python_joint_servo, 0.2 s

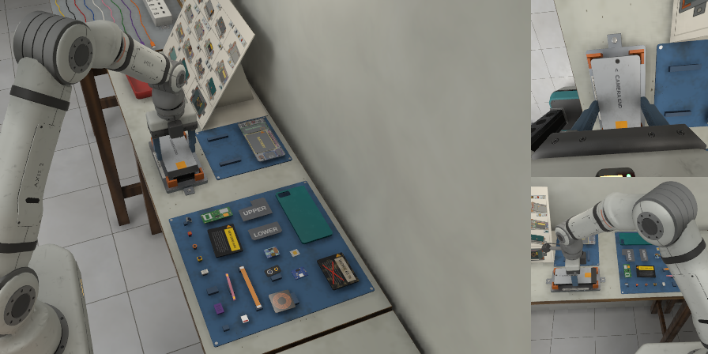R joints -47 38 96 0 46 -45, 444 413 41, -1 -1 -100, 100 3 -1, 74. Torso joints 440. Camera 291 -598 965, 26 66 -71, 94 -35 2
arm.servo_j([-0.822, 0.669, 1.683, -0.003, 0.802, -0.779])
arm.gripper.move(0.074)
torso.move(0.440)

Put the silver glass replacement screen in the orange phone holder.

arm.servo_j([-0.822, 0.689, 1.691, -0.003, 0.774, -0.779])
arm.gripper.move(0.065)
